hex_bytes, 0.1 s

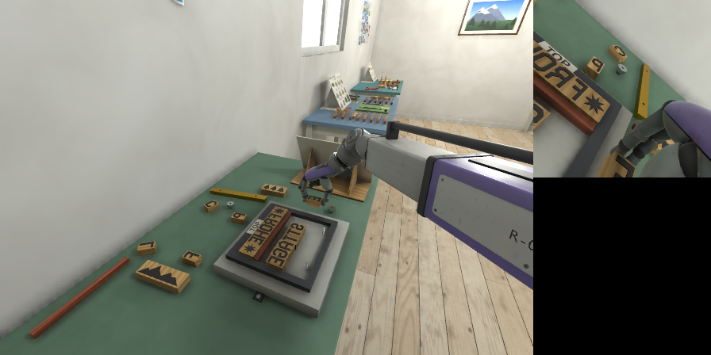R 145 444 668, 1 100 1, -89 0 46, 40, tips 15 17 122, 24 72 123, 6 72 123, -8 28 66, -17 31 57. Base. Camera 536, 0 48 88, 100 1 0

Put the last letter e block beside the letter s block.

8D583A813800800800BAC800800800800800800800800800800800800800800800800800800
